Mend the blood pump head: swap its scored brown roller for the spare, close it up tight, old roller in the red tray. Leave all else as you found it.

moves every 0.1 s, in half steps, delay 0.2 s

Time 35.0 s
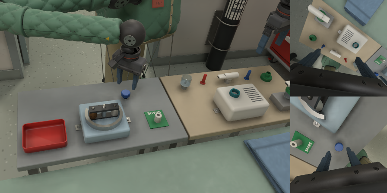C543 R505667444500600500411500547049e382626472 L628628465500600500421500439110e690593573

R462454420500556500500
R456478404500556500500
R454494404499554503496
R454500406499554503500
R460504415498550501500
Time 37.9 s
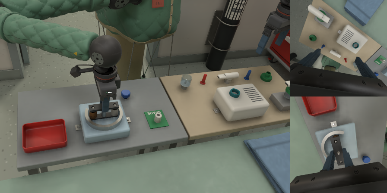C543 R488664410500600500469500595025e381630474 L628628464500600500421500439110e690594573

R472482586e479566523
R466508599
R468522599
R474544588
R480568568
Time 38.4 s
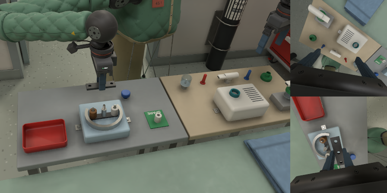C543 R482658429500600499469501595025e376651481 L628628465500600500421500439110e690593573

R487590544e486568542
R495594521e486542536
R499582509e483508528
R500564504e485494521
R501536502e492490507
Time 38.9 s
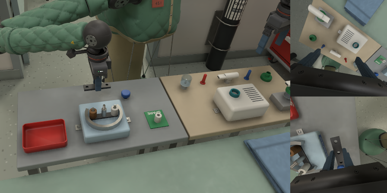C543 R479676441500600500469500595025e373667491 L628628465500600500421500439110e690594573

R501516502
R501506502
R499504503500500500517
R499502503
hold
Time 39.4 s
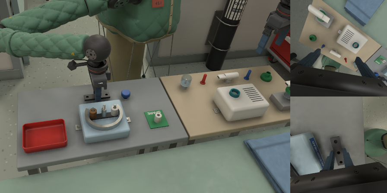C543 R479687441500600500469500595025e370667494 L628628465500600500421500439110e690594573

hold
hold
hold
R499482503
R499462503e502466484
R501432502e505454474
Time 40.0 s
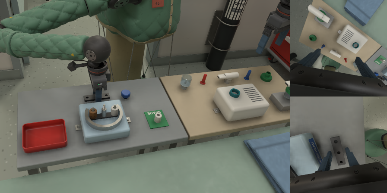C543 R478686441500600500469500595042e370667495 L628628465500600500421500439110e690594573

R503408501500500500497e512450465
R501398487
R502404467
R504428440
R505450414
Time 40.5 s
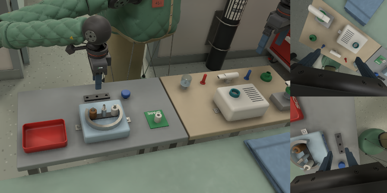C543 R479664437500600500469500595039e373656487 L628628465500600500421500439110e690594573

R504474402
R505490397
R506518412498500501497
R504540434
R501552463
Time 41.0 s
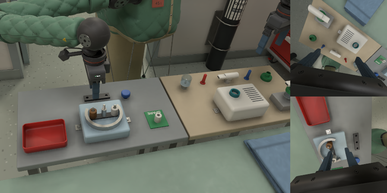C543 R480660412500600501469499595039e378638477 L628628464500600500421500439110e690593573

R499552487
R499538503
R500520504
R501510504
R501506504500500500464
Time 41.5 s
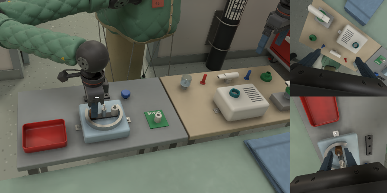C543 R480671407500600500469500595036e378639477 L628628465500600500421500439110e690593573

hold
R499500503
hold
hold
hold
hold
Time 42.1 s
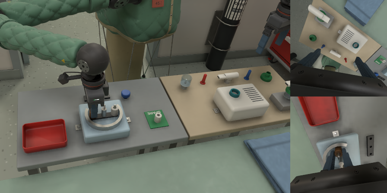C543 R480672407500600500469499595023e378639477 L628628465500600500421500439110e690593573

R499482503
R499460503
R501432504
R496416501
R474422489
R447444476
R421478462 L499498503
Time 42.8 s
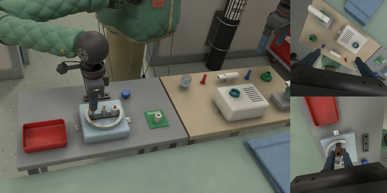C543 R480660407500600500469500595023e379636476 L628628465500600500421500439110e690593573

R407500455498500501500e486534518
R402516453e485530521
R407522455
R421542462
R439562470
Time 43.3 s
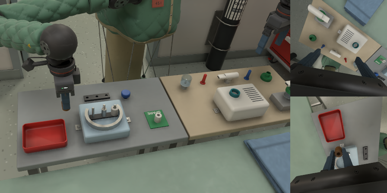C543 R456656395501600500469500595023e375646482 L628628465500600500421500439110e690594574

R464562484
R485544495
R498520501
hold
hold
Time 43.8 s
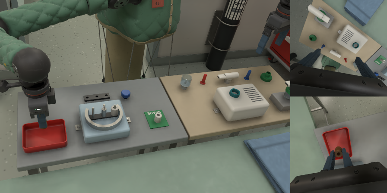C543 R445670389500600500469500595023e373654485 L628628465500600500421500439110e690594574

hold
R501510504
R501526504
R500542504
R501546504
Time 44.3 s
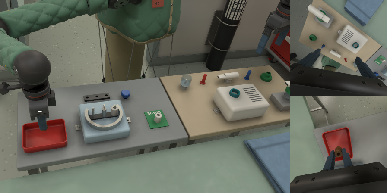C543 R445673389500600500469500595023e373655486 L628628465500600500421500439110e690594573

R501534504
R501518504
R500506504
R499502503500500500521
R501500502
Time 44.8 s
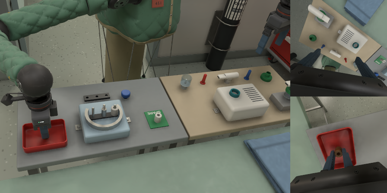C543 R445682389500600500469500595023e372658488 L628628465500600500421500439110e690594574

hold
hold
hold
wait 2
R499480503
R499460503e504474488
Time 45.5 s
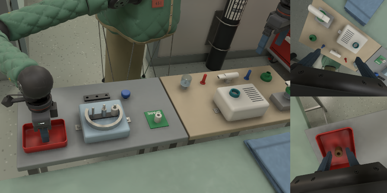C543 R445683389500600500469500595044e372658488 L628628465500600500421500439110e690594574

R501430504e507462480
R509408507e509454475
R531400514
R555412519
R580440529
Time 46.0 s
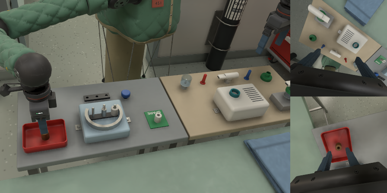C543 R445670389500600500469500595044e373653486 L628628465500600500421500439110e690594574

R596470535
R603490539
R605496538
R608498539
R605498538
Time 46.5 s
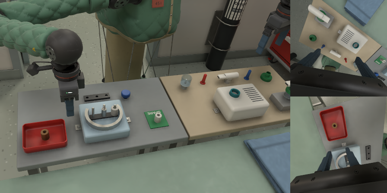C543 R470657397499600500469500595044e379635476 L628628465500600500421500439110e690594573

R608498539
R607496537e552416458
R605496538
R608498539
R605496538
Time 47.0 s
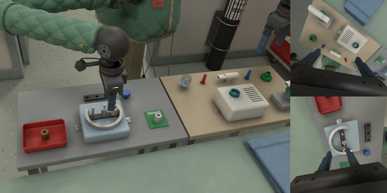C543 R498657406499600500469500595044e390614466 L628628465500600500421500439110e690593573

R605498536e578426458
R605508536e584438456
R600522536
R573550527
R548572518
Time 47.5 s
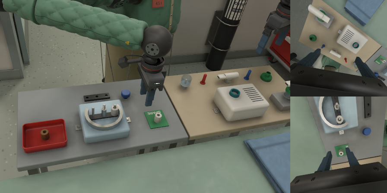C543 R524658415499600500469500595044e405598458 L628628465500600500421500439110e690593573

R521566509
R507544506
R500518504
R499504503
hold
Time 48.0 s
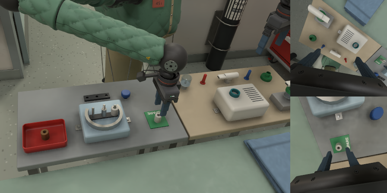C543 R536673418499600500469500595044e416594452 L628628464500600500421500439110e690593573

hold
R501508502500500500497
R501518502
R499528503e513514489
R499532503
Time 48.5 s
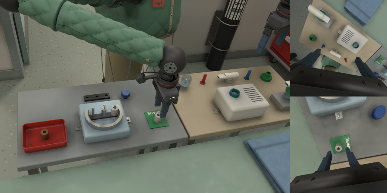C543 R536676418500600500469500595041e416595452 L628628465500600500421500439110e690593573

R501524502
R501510502
R501502504
R500502504500500500460
hold
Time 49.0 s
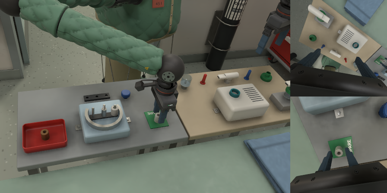C543 R536682418500600500469500595041e417597451 L628628465500600500421500439110e690593573

R501500502
R501498502
hold
hold
hold
hold
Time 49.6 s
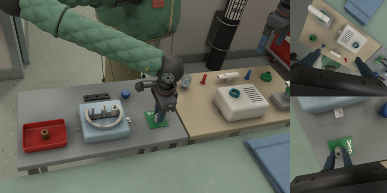C543 R536683418500600500469499595023e417597451 L628628465500600500421500439110e690593573

R499484503
R499464503
R501434502
R499412503e504478505
R490398502e493484509
R473402498
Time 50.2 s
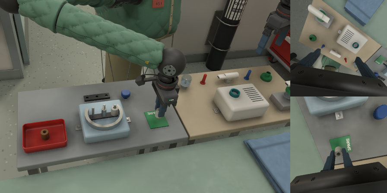C543 R536671418500600500469500595023e415594453 L628628465500600500421500439110e690593573

R445422492
R421446486
R405472482
R400490481
R398498482
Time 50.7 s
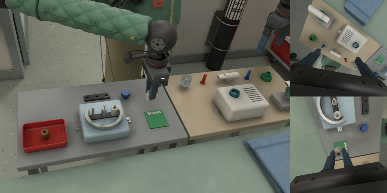C543 R519653415500600500469500595023e401600461 L628628465500600500421500439110e690593573

R398496482
R400496481
R400498481
R405506482
R416514484
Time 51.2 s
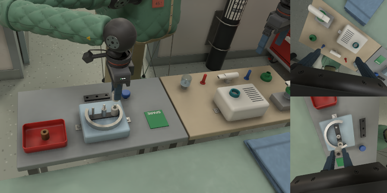C543 R492653409500600500469500595023e384622471 L628628465500600500421500439110e690593574

R447522491
R480524499498500501500
R497516503
hold
hold
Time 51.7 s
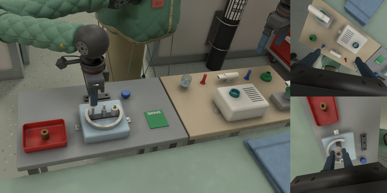C543 R480659407500600500469500595023e379636476 L628628465500600500421500439110e690594574

hold
R501504502
R501512502
R501518502
R501522504
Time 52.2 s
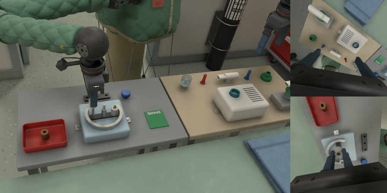C543 R480660407500600500469500595023e379636476 L628628465500600500421500439110e690594573

R500534504
R499544503
R499536503
R499524503e500486496
R499510503
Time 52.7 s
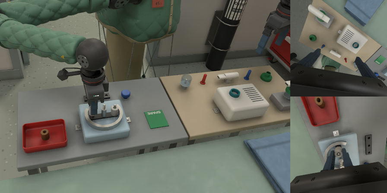C543 R480671407500600500469500595023e378640477 L628628465500600500421500439110e690594573

hold
hold
hold
R499498503500500500514
hold
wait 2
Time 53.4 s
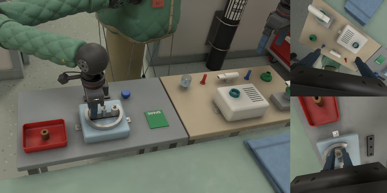C543 R480672407500600500469500595023e377639478 L628628465500600500421500439110e690593573

hold
R501494504
R501486504
R501474504
R500454506500500500503
R501428513
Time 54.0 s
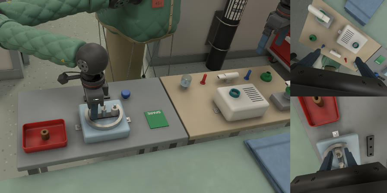C543 R480671407500600500469500595037e377639478 L628628465500600500421500439110e690593573

R499430535500500500504
R496460571
R495488597
R494502605
R494518599500500500503
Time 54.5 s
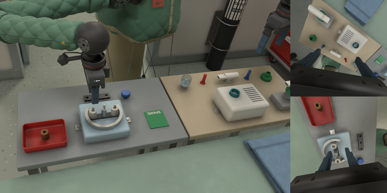C543 R479658417500600500469500595041e376644480 L628628465500600500421500439110e690593573

R495540592e485556534
R497562570
R499578546
R500572522
R499552509
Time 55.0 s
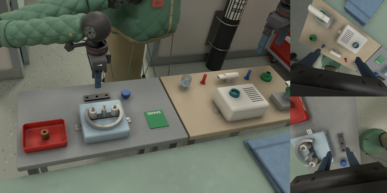C543 R478667438500600499469501595044e372659488 L628628465500600500421500439110e690593573

R500526504
R501508504
hold
R501496502
hold
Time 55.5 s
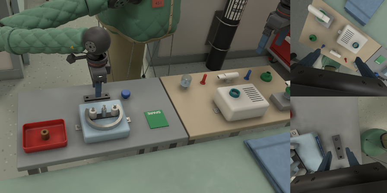C543 R478679441500600500469500595044e371665493 L628628465500600500421500439110e690593573

R499502503500500500497
R500510504500500500497
R500520504
R500532504
R500530504e499494503
R499518503
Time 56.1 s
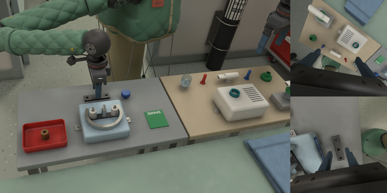C543 R478683441500600500469500595041e370667494 L628628465500600500421500439110e690593573

R501506502500500500460
hold
hold
R499498503
hold
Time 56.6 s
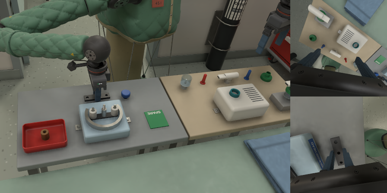C543 R478687441500600500469500595025e370667495 L628628465500600500421500439110e690594573

hold
R501484502
R501466502
R501436502
R501412502
R503400497
R507400484
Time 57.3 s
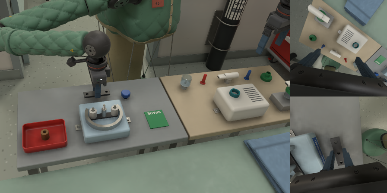C543 R478678441500600500469500595025e371664491 L628628465500600500421500439110e690594573

R515416457
R523438433
R527466416
R532484406
R529500411
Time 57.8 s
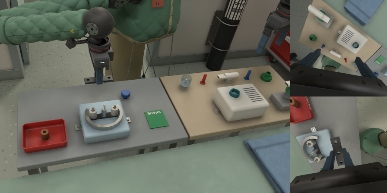C543 R482658429500600501469499595025e376643479 L628628465500600500421500439110e690594573

R527508421
R517518450
R508524482
R500518500
hold
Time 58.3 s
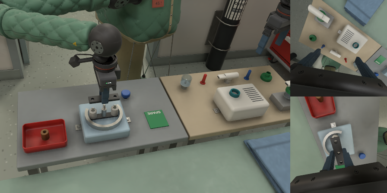C543 R488660410500600501469499595025e381629473 L628628465500600500421500439110e690593573

hold
hold
R501502504
R499510503
R499518503
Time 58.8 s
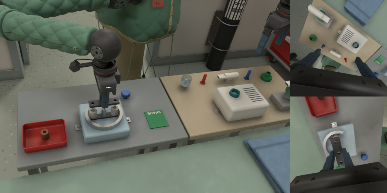C543 R488662409500600500469500595025e381629473 L628628465500600500421500439110e690593574

R500520504
R501518504
R501514504
R499508503
R499500503
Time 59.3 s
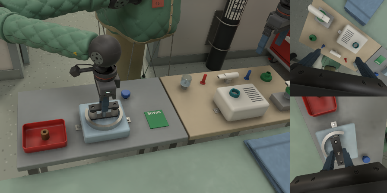C543 R488667409500600500469500595025e381631474 L628628465500600500421500439110e690593573

hold
hold
R499498503500500500517
hold
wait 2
R501496504
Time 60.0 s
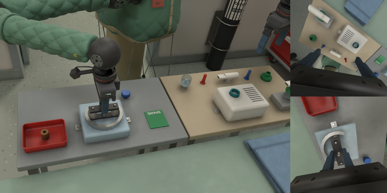C543 R488668409500600500469500595037e381632474 L628628465500600500421500439110e690593573

hold
R501488504
R499474503
R503456512498496501503
R511440528500490500500
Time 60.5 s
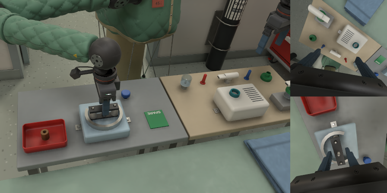C543 R488668410500600500469500595042e381631474 L628628465500600500421500439110e690593573

R525444552500476500505
R536470576500460500500
R542492595500448500503
R543500597500444500500
R541510593500444500500
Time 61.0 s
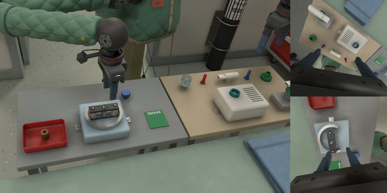C543 R494657422500600500448500586050e381628473 L628628465500600500421500439110e690593573

R540528592500444500500e511486489
R534550575502446499500e509496490
R522572550502448499500
R510572526502456499500
R504554511500470500500
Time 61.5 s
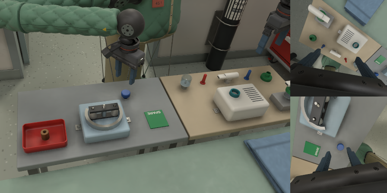C543 R504666444500600500413500549050e382627472 L628628465500600500421500439110e690593573

R501530504500482500500
hold
R500498504
hold
hold
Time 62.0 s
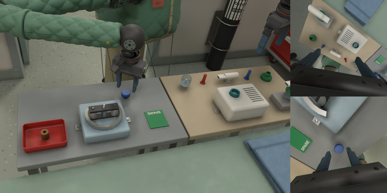C543 R505676445500600500405500530050e382629472 L628628465500600500421500439110e690593573

R498508501
R498520501
R499530503
R500536504
R500526504
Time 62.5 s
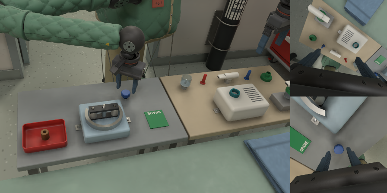C543 R505679445500600500405500531050e382630472 L628628465500600500421500439110e690593573

R499510503
R501504502
R501504502500500500460
R499502503500500500460
R499500503500500500460
